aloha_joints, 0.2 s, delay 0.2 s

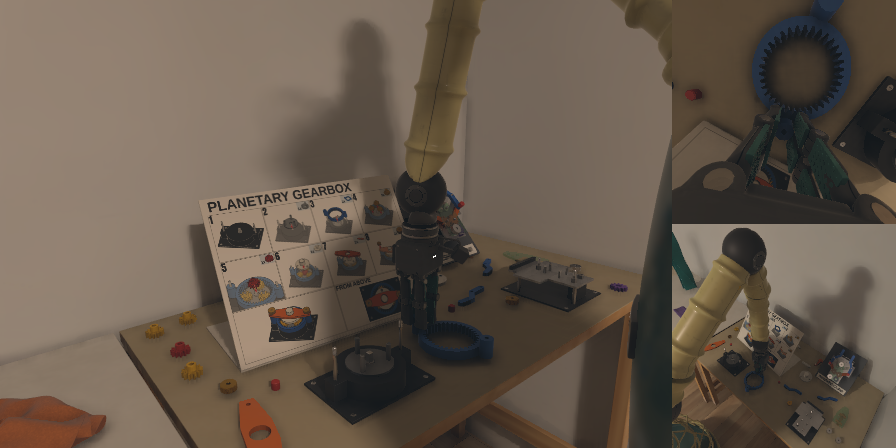R joints 140 14 -9 130 -31 -10 20, 537 -352 42, 0 -1 -100, 11 99 -1, 20. Torso joints 570. Base. Camera 198 386 431, 56 -79 -26, -82 -57 -3
[2.450, 0.250, -0.165, 2.261, -0.539, -0.172, 0.351, 0.18, 0.570, 0.000, 0.000, 0.000]

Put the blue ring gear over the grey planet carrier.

[2.619, 0.261, -0.122, 2.295, -0.546, -0.322, 0.286, 0.00, 0.570, 0.000, 0.000, 0.000]
